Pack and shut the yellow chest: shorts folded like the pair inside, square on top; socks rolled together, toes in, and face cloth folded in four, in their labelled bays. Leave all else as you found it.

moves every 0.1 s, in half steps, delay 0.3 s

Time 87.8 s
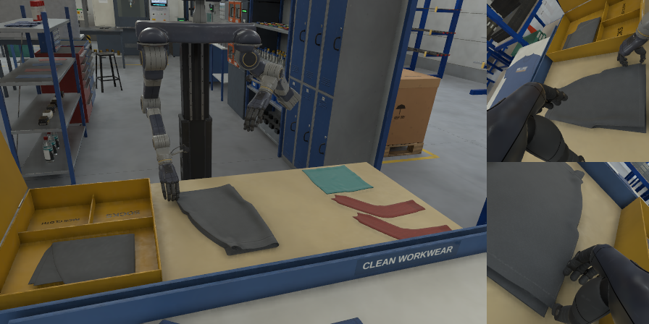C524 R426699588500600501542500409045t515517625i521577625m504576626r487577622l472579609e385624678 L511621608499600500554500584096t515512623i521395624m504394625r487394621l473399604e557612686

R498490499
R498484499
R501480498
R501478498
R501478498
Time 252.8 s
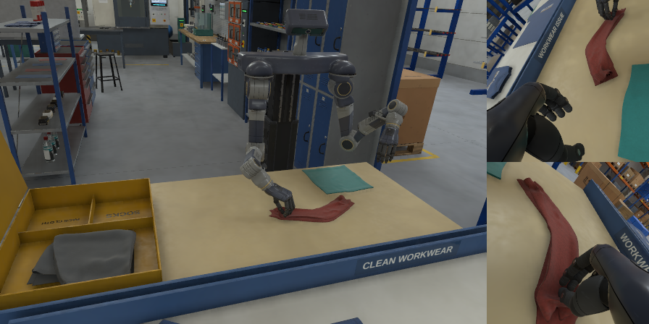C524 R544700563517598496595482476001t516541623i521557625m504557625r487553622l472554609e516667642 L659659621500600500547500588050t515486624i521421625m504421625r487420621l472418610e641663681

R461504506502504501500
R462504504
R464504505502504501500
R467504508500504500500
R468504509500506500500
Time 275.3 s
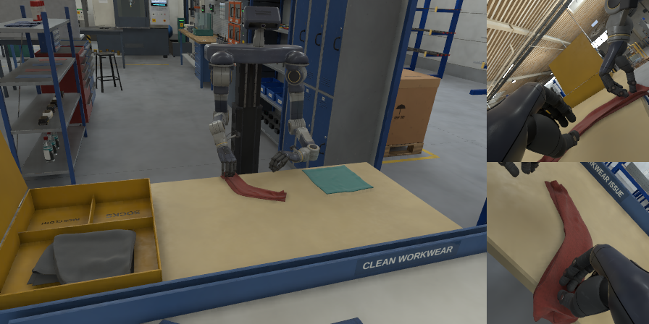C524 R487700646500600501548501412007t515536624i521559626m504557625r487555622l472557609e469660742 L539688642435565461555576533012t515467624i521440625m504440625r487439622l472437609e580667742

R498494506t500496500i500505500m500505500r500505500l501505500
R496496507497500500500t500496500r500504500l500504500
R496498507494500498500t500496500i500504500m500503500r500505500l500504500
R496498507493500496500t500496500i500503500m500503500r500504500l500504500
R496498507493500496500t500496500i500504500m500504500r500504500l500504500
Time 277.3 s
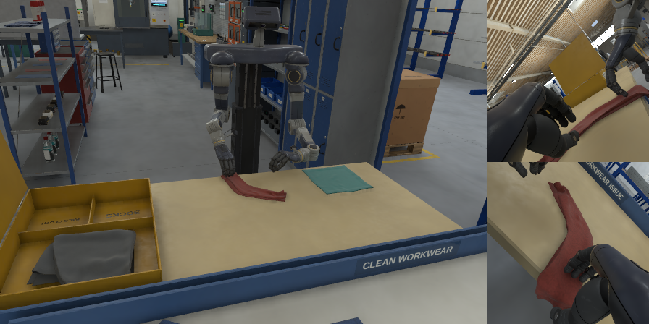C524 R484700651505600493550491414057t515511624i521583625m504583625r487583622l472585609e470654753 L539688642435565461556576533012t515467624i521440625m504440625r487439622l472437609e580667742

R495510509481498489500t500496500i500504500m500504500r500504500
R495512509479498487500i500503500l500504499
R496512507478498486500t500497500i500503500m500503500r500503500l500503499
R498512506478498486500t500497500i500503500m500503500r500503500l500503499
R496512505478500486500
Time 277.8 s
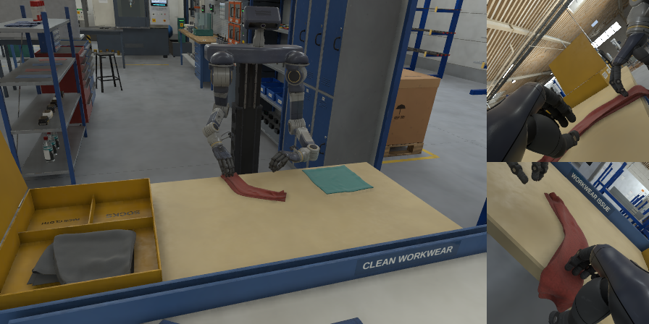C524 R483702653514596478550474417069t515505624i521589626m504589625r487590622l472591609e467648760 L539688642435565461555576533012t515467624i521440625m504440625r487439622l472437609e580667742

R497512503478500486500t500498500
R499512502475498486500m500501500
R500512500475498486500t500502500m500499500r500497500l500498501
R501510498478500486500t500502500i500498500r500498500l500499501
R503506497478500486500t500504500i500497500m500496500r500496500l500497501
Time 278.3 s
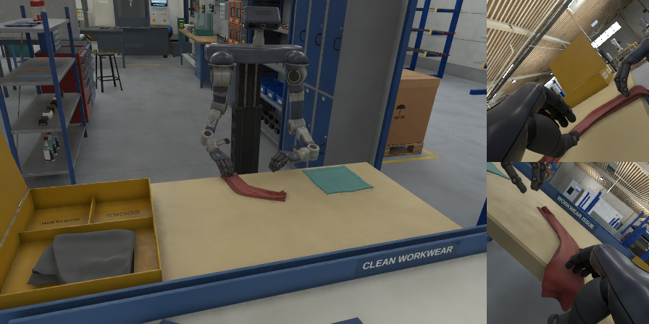C524 R483705653526587459546451426075t515502624i521592626m504592625r487593622l472594607e468647762 L539688642435565461556576533012t515467624i521440625m504440625r487439622l472437609e580667742

R503506497478500486500t500505500i500499500m500499500r500495500l500496501e511516481
R502504494478500486500t500511500i500496500m500497500r500495500l500497501
R503502497482500490500t500502500i499500500m500499500r500496500l500498500
R503500497488500492500t500506500i500496500m500497500r500497500l499499499
R501500498492500493500t500499500m500497500l499502499
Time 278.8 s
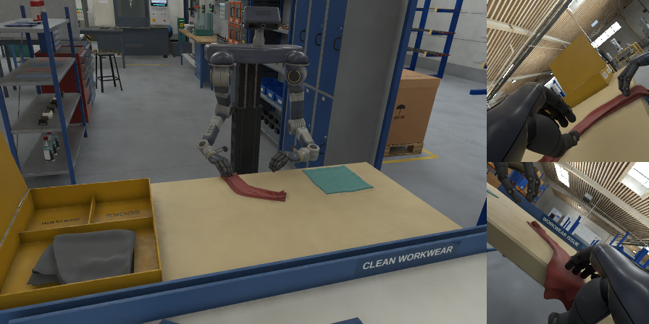C524 R484707651537572441538430439068t515507624i521590626m504590625r487587622l473587610e473651757 L539688642435565461555576533012t515467624i521440625m504440625r487439622l472437609e580667742

R501498498495500496500t500502500i500496500m500495500r500497500l499502498
R501496498i500496500m500495500l499503498
R503494500502500501500i500495500m500495500
Rt500506500i500498500m500499500r500497500l500497500
Rt500501500i500498500m500499500r500499500l500498500
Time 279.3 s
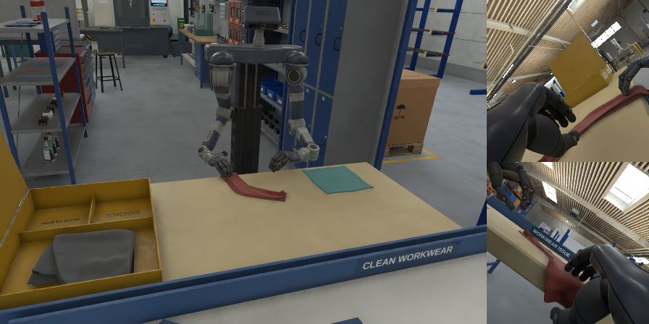C524 R484707650541564435533423446058t515512624i521585626m504584625r487583622l473584610e475653754 L539688642435565461555576533012t515467624i521440625m504440625r487439622l472437609e580667742

hold
Rr500501500
hold
hold
hold
R502500501
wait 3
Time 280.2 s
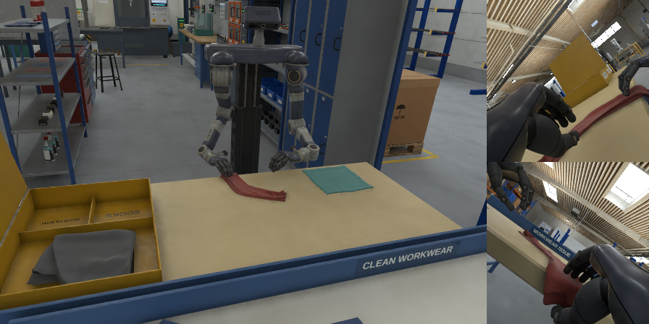C524 R485706650540565435534424445052t515513624i521580626m504581625r487581622l472583609e475653755 L539688642435565461555576533012t515467624i521440625m504440625r487439622l472437609e580667742

R500500500496500499500r500498500l500498500e493502499
R501500498494502498500t500507500i500496500m500498500r500494500l500494500e491502498
R501498498496502499500t501515498i500492499m500496499e496500499
Rt501521497i500489499m500494499r500496500l500496500
R502496501502500501500t501517496i500490498m500493499r500496500l500496500
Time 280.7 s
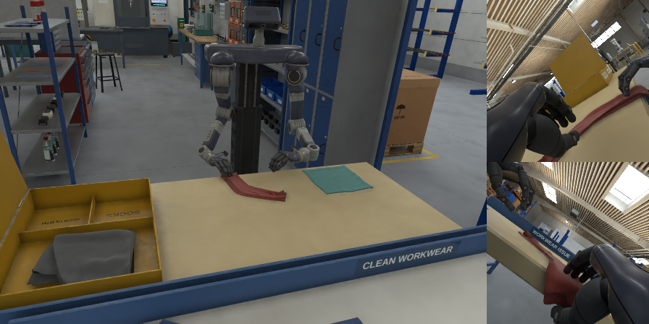C524 R485706649541563434533422446050t515515624i521579626m504581625r487579622l472580609e474653755 L539688642435565461555576533012t515467624i521440625m504440625r487439622l472437609e580667742

R502492501506500502500t501515497i500492499m500494500r500495500l500495500
R503490500509500505500t501512498i500493499r500495500l500495500
R502490501510500506500t500511498i500495500
R501492498510500506500t500506499i500498500m500499500r500499500l500499500
R500494497510500506500t499498500i500502500m500501500r500503500l500503500
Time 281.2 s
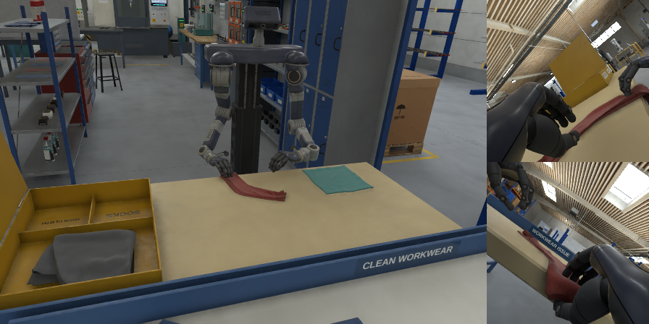C524 R485706649539566436534425444032t516524624i521570625m504572625r487571622l472573609e473652756 L539688642435565461556576533012t515467624i521440625m504440625r487439622l472437609e580667742

R500496497512500508500t499493501i500504501m500502501r500504500l500504500
R500496500512502508500t499493501
R500496503512502508500t499494501l500502500
R500496503512502508500t500498500i500501500
R499494502512502508500
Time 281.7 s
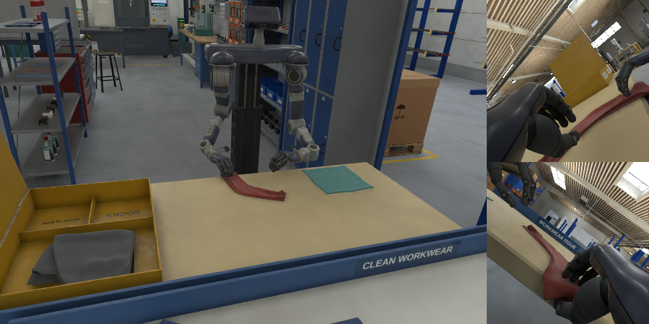C524 R485704649534575443538434436036t515522624i521572626m504573625r487573622l472575609e470649759 L539688642435565461555576533012t515467624i521440625m504440625r487439622l472437609e580667742

R499494502510500506500t500501500
R500496500510500506500e471492506
R502496501512502508500
R502496501512502508500
R502494501510502506500i500499500l500499500
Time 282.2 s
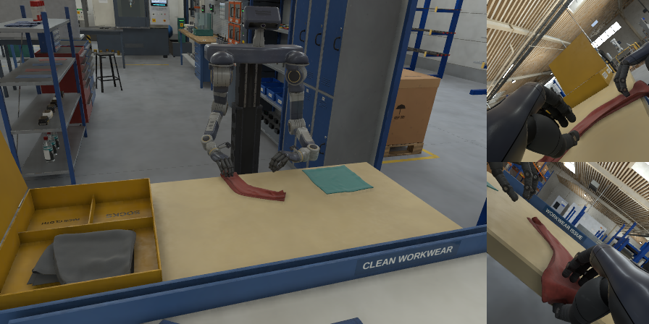C524 R485704649529583452542444429038t515520624i521573626m504573625r487573622l472576609e465647761 L539688642435565461555576533012t515467624i521440625m504440625r487439622l472437609e580667742

R500494500510502506500
R500494500512500508500
R502496501512500508500
R500496500510502506500e478498494
hold
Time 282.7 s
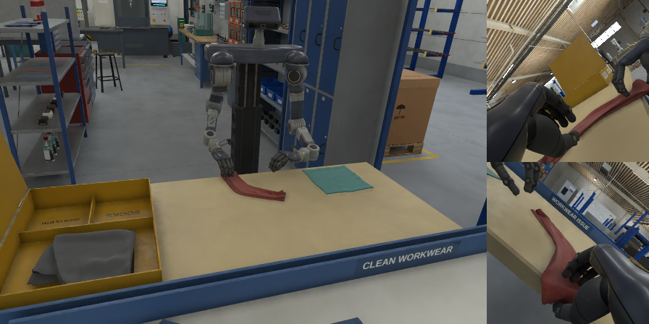C524 R485703650522590461544455422038t515520625i521572626m504573625r487573622l472575609e456645761 L539688642435565461555576533012t515467624i521440625m504440625r487439622l472437609e580667742

hold
hold
R500498503t500501500i500498500m500499500r500499500l500499500
R500498503502502501500t500505499i500497499r500493500l500494500
Rt501513498i500493499m500496499
R500498503501502498500t501519495i500490498m500494498l500495500
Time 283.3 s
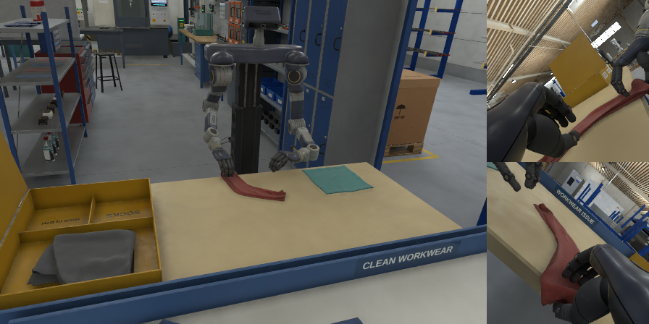C524 R485702650519592465545460420037t515520625i521572626m504573626r487573622l472575609e453645761 L539688642435565461555576533012t515467624i521440625m504440625r487439622l472437609e580666742

R500498503501502498500t501517495i500491498m500494498r500497500l500497500
R500498503502502501500t501512496i500492498m500495499r500497500l500496500
Rt500506499m500496500r500497500
R500498503498502499500t500503500i500498500r500497500l500497500
Rt500503500i500498500m500498500r500497500l500497500
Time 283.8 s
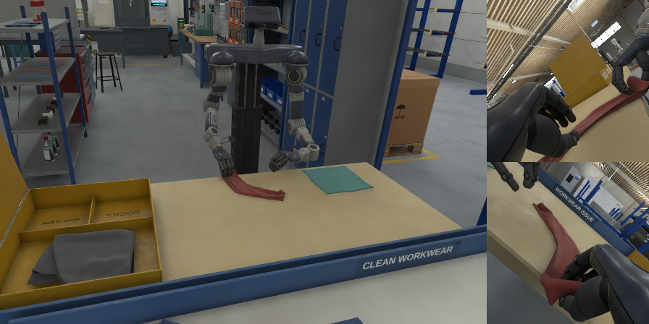C524 R485702650518592466543462418009t516540620i521560623m504566623r487565622l472567609e455645761 L539688642435565461556576533012t515467624i521440625m504440625r487439622l472437609e580666742

R500500503498502499500t500505499i499497500m500497500r500496500l500497500
R500500503496502499500t500500501i500499501m500498501l500497500
Rt499495502i500501501m500500501r500497500l500497500
R499498502496500499500t500497501i500499500m500499500r500497500l500497500
R500498503494500498500t500500501i500498500m500498500
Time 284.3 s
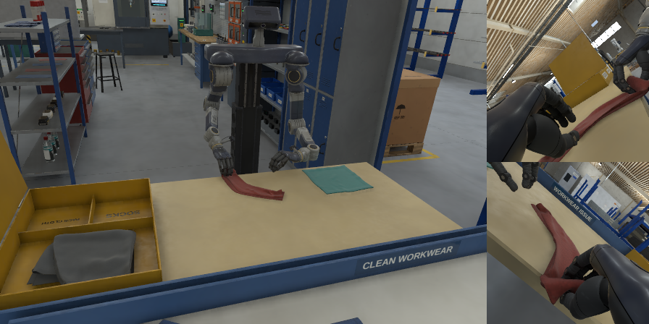C524 R485702650518592464541460418004t516541621i521559624m504562624r487560622l472562609e454644762 L539688642435565461555576533012t515467624i521440625m504440625r487439622l472437609e580666742

R499500504493502496500t500502500
R499500504493502496500i500498500r500499500l501499500e498494506
R498500506493502496500t500503499i500498499m500498499r500498500l500498500e508496507
R498502506491502495500i500497499l500498500
R499500504490502494500m500498500e542504510
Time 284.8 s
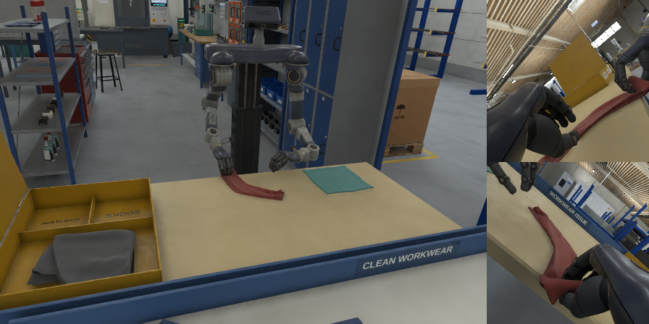C524 R485702651520589459540455420005t516539623i521557625m504561625r487557622l472559609e452642763 L539688642435565461555576533012t515467624i521440625m504440625r487439622l472437609e580666742

R500498503493500496500i500498500
R500498500496500499500
Rr500499500l500499500
Rt500503499i500497499
R500500503
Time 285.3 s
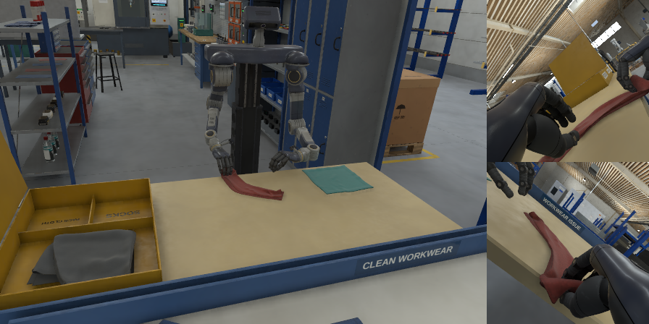C524 R485701651523585453537448423003t516540622i521557625m504559625r487555622l472557609e459643765 L539688642435565461555576533012t515467624i521440625m504440625r487439622l472437609e580667742

hold
Rm500499500
hold
hold
Rr500499500
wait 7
Le513498501
hold
R500492500502500501500 L503500503500498500500
R501480498504498501500 L502498507500496500500
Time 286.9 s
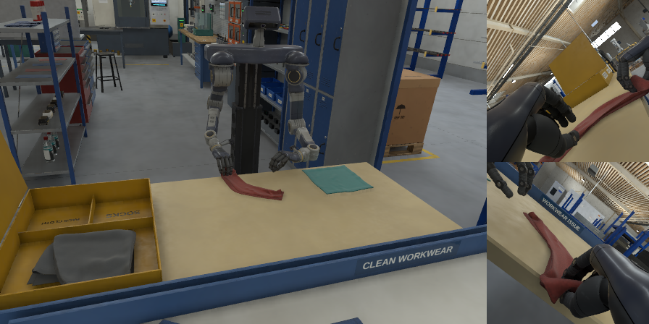C524 R485701651523585453537448423003t516540622i521556625m504559625r487554622l472556609e459643765 L539688642435565461555576533012t515467624i521440625m504440625r487439622l472437609e581667743

R501472496504498501500 L502498510500494500500
R500468494506498502500e428484488 L501498511500494500500
R501464493505498504500e419482480 L504498511500494500500
R505460491505498504500e452492485 L504498511500492500500
R506458490505498504500e510508498 L505498512500492500500
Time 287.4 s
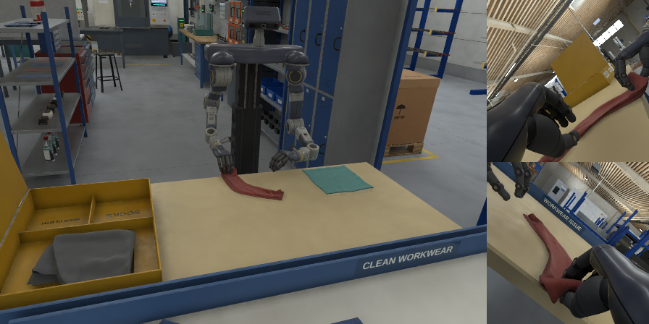C524 R485697650522587456538451422002t516540622i521556624m504558625r487554622l472556609e448640763 L540688643436565459554576535012t515467624i521440625m504440625r487439622l472437609e574667745

R506458487503496505500 L505498512500492500500
R505458485503496508500 L507498514500492500500e436490497
R504458483505494510500 L505498515500492500500
R503458481505494510500 L504498514501490498500
R503456479505494510500 L502498515501490498500
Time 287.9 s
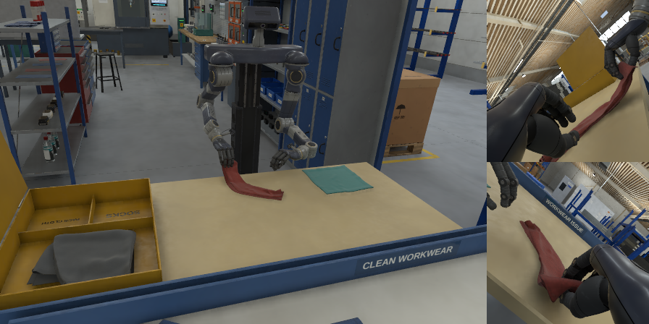C524 R486686647520590460543456422002t516540622i521556624m504558625r487554622l472556609e450643762 L541688646439565454551576539012t515467624i521440625m504440625r487439622l472437609e557666746

R504452477505494510500 L505496515500490500500
R505452476505492510500 L505498515500492500500
R505452476505492510500 L507498517500490500500
R507450477505494510500 L507498517500490500500
R506450478505494510500 L505498515501490498500
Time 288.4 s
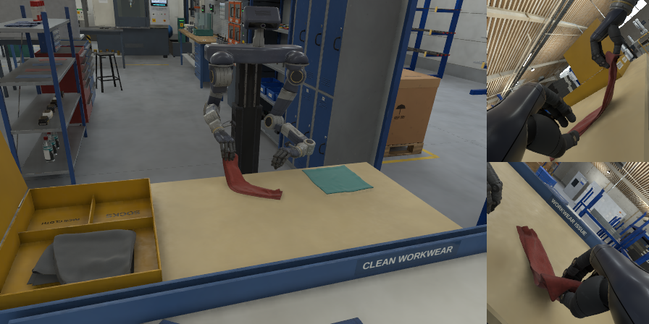C524 R487674641513593465551464422002t516540622i521556624m504558625r487554622l472556609e457654751 L543687649444565448548576544012t515467624i521440625m504440625r487439622l472437609e544662746

R504448480506492511500 L505498515501490498500
R503448481505492510500 L506498518500490500500
R503448484502492510500 L507498517500488500500
R502448486501492508500 L507498517500488500500
R501448487500492506500 L506496518500490500500
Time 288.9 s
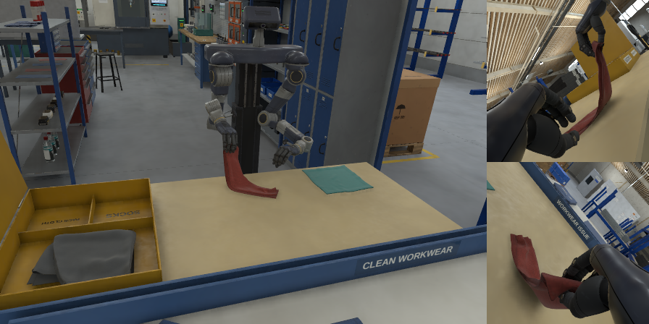C524 R488661635506595471560473424002t516540622i521556624m504558625r487554622l472556609e466666726 L545687653450566444543575549012t515467624i521440625m504440625r487439622l472437609e535657748

R501448487500494506500 L504496517500490500500e471480496
R501448487500494506500 L505498515500490500500e468478491
R499450489500492506500 L507498517500490500500e469478489
R499450489500492506500 L505498515500490500500e471478488
R499452489499494504500e494476421 L504498514501492498500e474480488
